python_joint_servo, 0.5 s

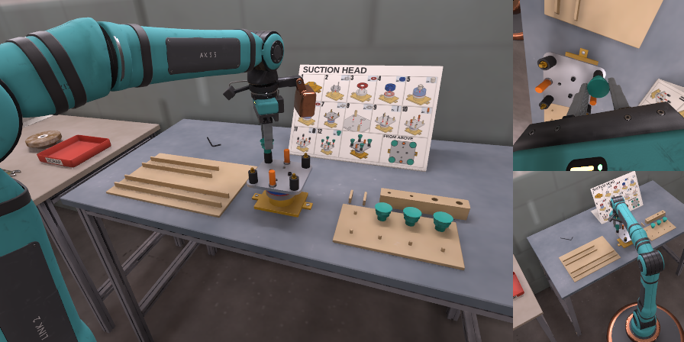R joints 3 0 98 0 81 44, 659 -26 971, 0 0 -100, 73 69 0, 36. Camera 60 -453 1315, 68 53 -51, 58 -81 -8
arm.servo_j([0.044, 0.003, 1.719, 0.001, 1.418, 0.769])
arm.gripper.move(0.036)

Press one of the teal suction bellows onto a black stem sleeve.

arm.servo_j([0.045, 0.002, 1.716, 0.001, 1.422, 0.768])
arm.gripper.move(0.052)
